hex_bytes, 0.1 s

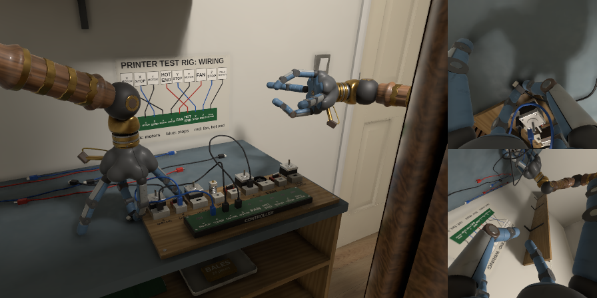R 165 197 946, -99 0 -15, 0 -100 0, 24, tips 0 -22 178, 146 0 157, 0 21 178, -145 0 158. L -221 444 688, 1 100 0, -66 0 75, 10, tips 0 15 179, 128 0 170, 2 -15 179, -130 0 170. Base. Camera 451, 0 37 93, 100 -1 0

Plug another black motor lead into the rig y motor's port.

800800800800800800E0B800800800800800800800800800800800800800800800800800800FFF8007F37F77E08008118018157F27EB8007F6800800800
